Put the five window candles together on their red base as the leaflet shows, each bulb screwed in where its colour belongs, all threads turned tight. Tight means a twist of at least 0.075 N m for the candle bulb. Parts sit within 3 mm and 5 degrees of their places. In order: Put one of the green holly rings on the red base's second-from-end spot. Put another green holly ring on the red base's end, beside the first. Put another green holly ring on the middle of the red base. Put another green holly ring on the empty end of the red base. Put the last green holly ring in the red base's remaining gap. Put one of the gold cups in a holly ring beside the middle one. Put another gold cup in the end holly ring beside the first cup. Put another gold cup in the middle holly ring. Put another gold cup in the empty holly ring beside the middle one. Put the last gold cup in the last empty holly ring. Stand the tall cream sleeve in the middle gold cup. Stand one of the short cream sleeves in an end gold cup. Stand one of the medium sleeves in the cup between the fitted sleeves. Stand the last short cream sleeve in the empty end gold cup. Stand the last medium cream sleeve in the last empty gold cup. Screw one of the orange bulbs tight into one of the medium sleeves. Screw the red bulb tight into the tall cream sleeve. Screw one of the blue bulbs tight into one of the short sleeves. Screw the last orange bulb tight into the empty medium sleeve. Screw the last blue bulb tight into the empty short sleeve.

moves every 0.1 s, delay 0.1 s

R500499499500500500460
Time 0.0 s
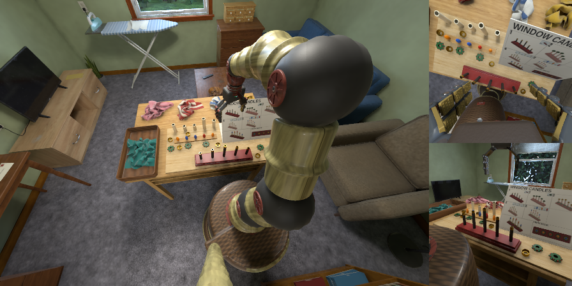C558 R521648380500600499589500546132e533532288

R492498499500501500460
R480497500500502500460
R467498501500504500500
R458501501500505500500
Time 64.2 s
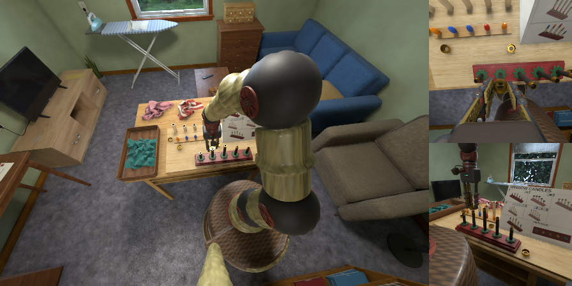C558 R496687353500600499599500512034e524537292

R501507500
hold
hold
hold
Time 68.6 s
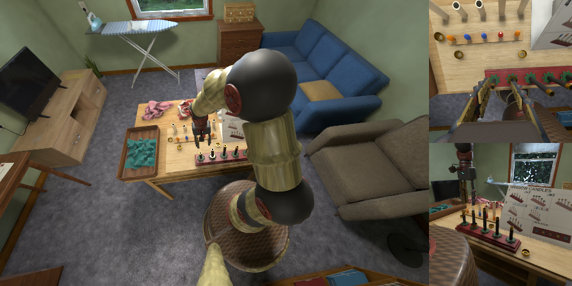C558 R481685358501600499599499512052e518539296

R451512517
R453520517
R456527516
R458531515
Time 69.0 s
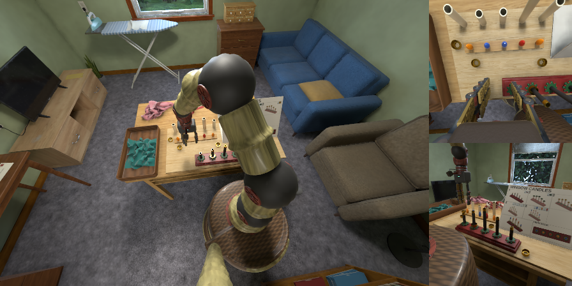C558 R461691365501600499599499512052e506546306

R460533514
R461533514
R465530512
R471526510
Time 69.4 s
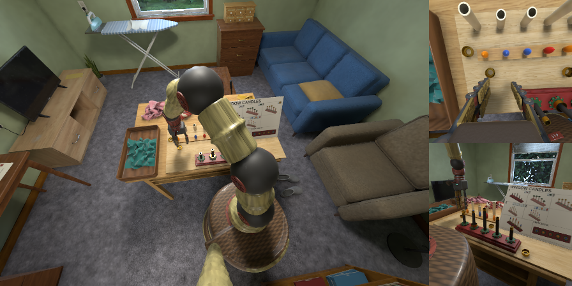C558 R445705371501600499599499512052e493557316

R482521507
R492516503
R499509501501499501500
hold
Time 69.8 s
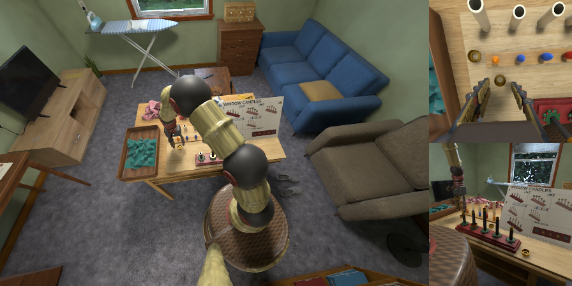C558 R438714373501600499599500512052e486566321

hold
hold
R501509499
R502519499
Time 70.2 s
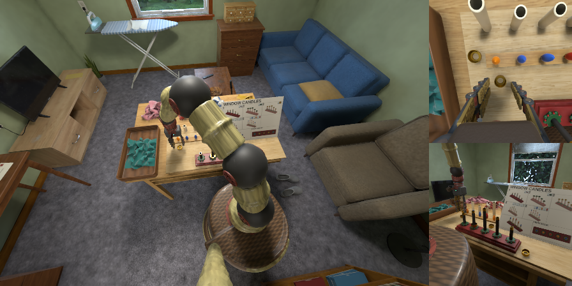C558 R438714373500600500599500513052e485566321

R502524499
R501519501500500501500
R501510500
hold
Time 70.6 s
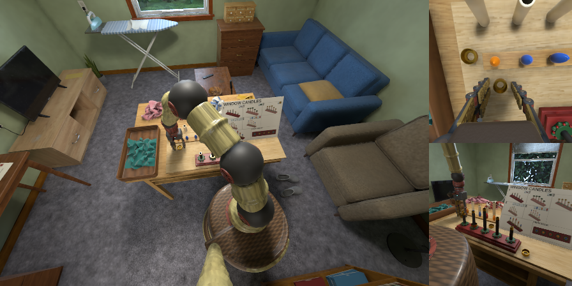C558 R438724373500600499599500513052e483571324

R501497499
R502498499500500500472
hold
hold
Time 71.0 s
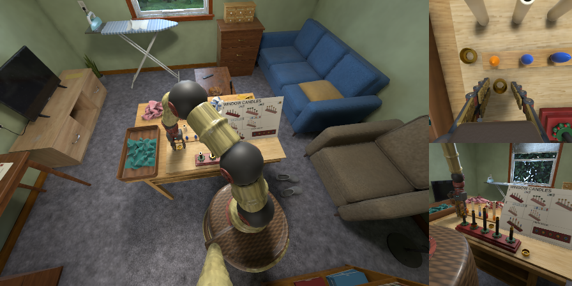C558 R438724373500600499599500513052e482572325

hold
hold
R501498499
hold
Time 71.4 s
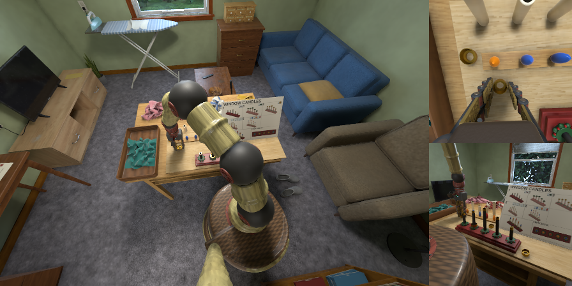C558 R438724373500600499599500513035e483572325

hold
hold
hold
R502488499
R504477499
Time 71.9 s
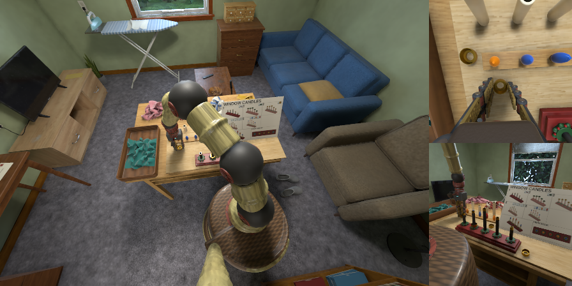C558 R438724373500600499599500513034e482572325

R510470496
R519471490
R529471486
R536471483
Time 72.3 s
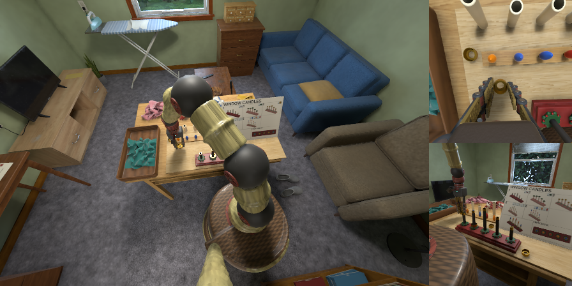C558 R441714372499600500599501513034e488564320

R541471481
R542471480
R541471480
R541471481
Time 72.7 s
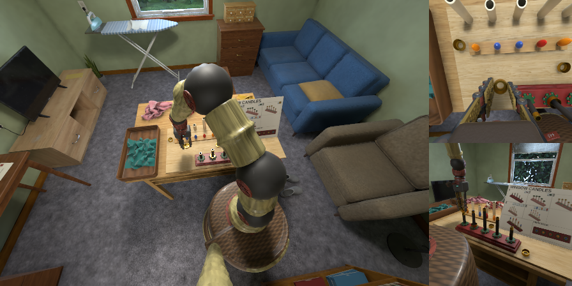C558 R456703365499600500599501513034e499553312

R538473482
R535476484
R528481486
R521487490
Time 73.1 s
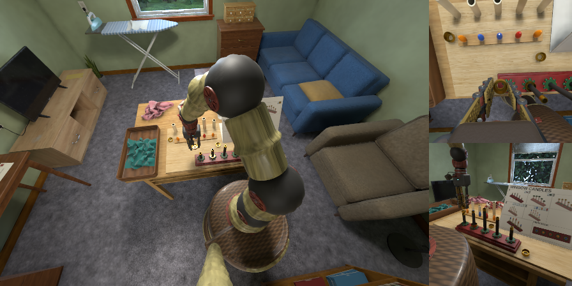C558 R471692358499600500599501513034e511543301

R513497494
R508504497
R504505499
hold
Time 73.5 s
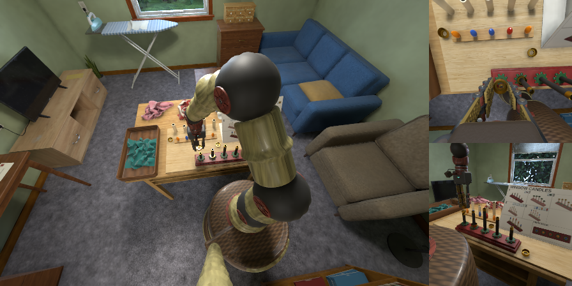C558 R476690355500600499599500513034e514541299

hold
hold
hold
hold
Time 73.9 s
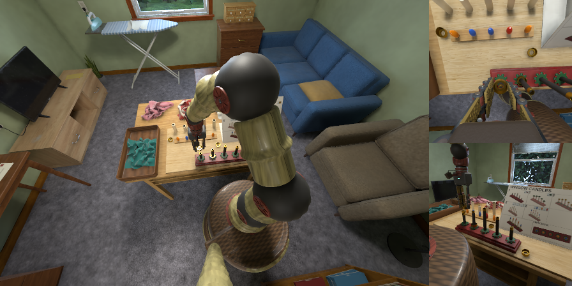C558 R477691355500600499599500513034e514542299

hold
hold
R502501492
R503503486
R504505485
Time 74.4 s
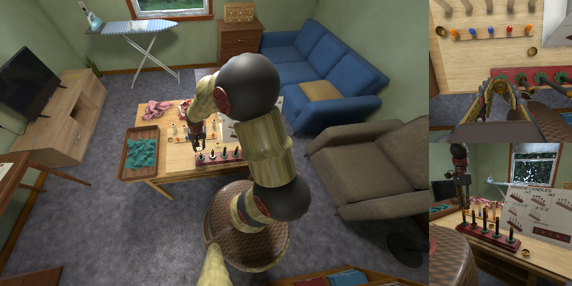C558 R477692353500600499599500513034e514542298

R503505490
R502507495
R501508499500501500500
R501508500
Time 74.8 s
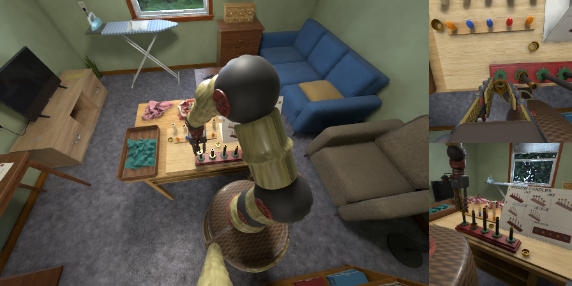C558 R477695350500600499599500513034e514542298

R501507500
hold
hold
hold
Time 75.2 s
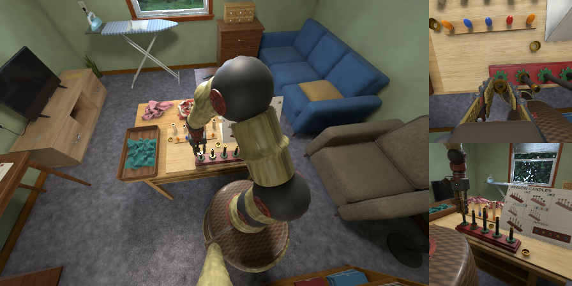C558 R478698350500600499599500512034e513543299

hold
R501509500
R501519500
R502529499
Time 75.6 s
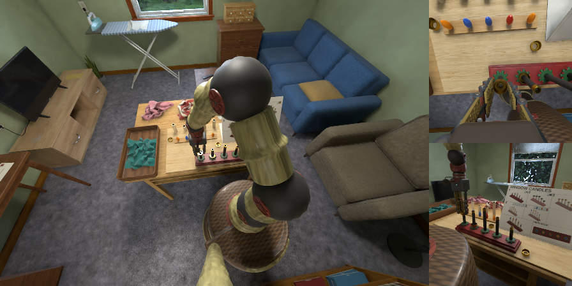C558 R477700350500600499599500512034e512544300

R501530499
R501526499
R501518499501500501511
R501508499
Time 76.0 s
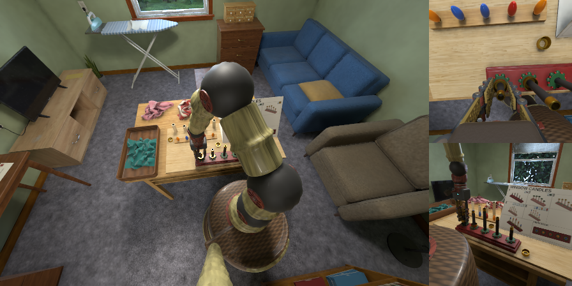C558 R478712350500600499599500512034e507550307

hold
R501499500500500500500
hold
hold
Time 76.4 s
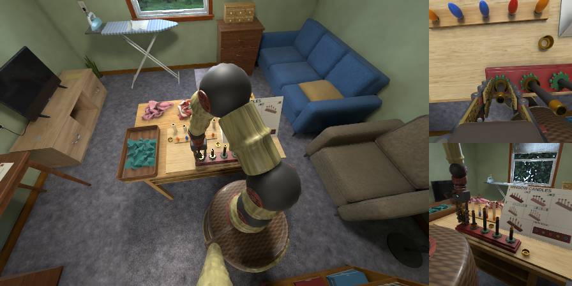C558 R477713350500600500599500512041e506552309

hold
hold
R501488500500497500500
R500479502500494500507
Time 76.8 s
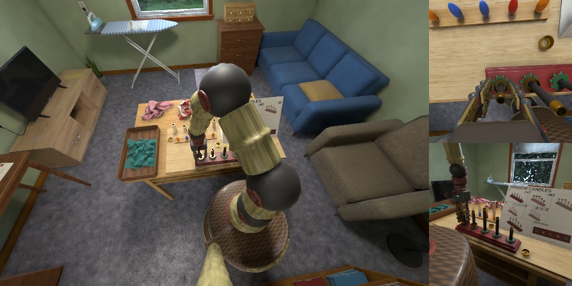C558 R478713350500600499599500512045e506552309

R495477509500492500500
R490484517500490500500
R482491529500488500500
R475496539500487500500
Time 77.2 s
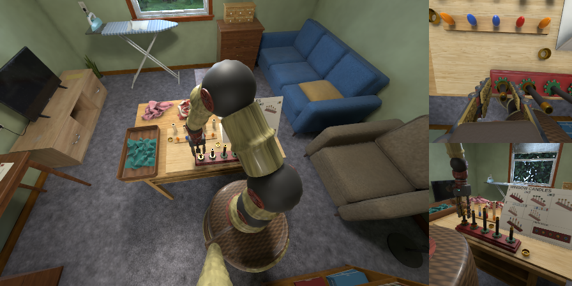C558 R474706355500600500597500525048e507549307

R471498544500486500500
R468499545500485500500
R464498542501484501500
R460498537501484501500
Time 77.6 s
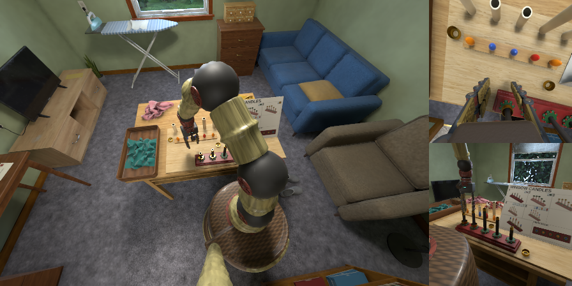C558 R462706372501600499590500544052e501555316

R456498531501484501500
R452498526501484501500
R449498520501484501500
R447498515501485501500
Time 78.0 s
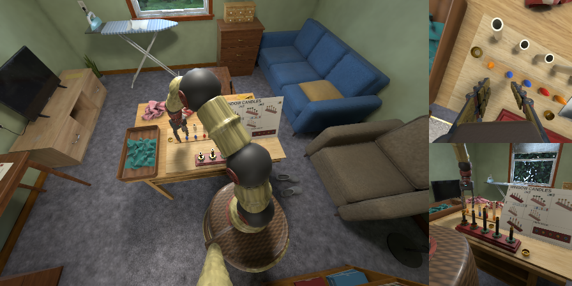C558 R443706384500600499577500563052e492563323

R450499511501486501500
R455501509500487501500
R466507507500488501500
R477514505501489501500
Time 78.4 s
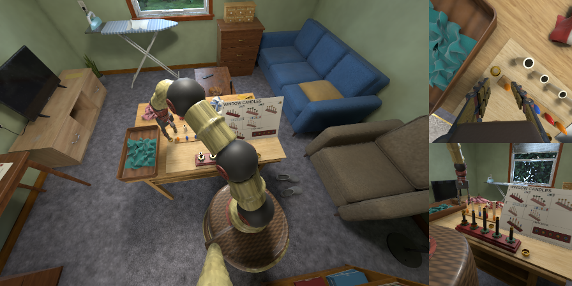C558 R423706389501600499563501577052e481572327

R490519502501491501500
R497517500501494502500
R500510499500497501500
hold
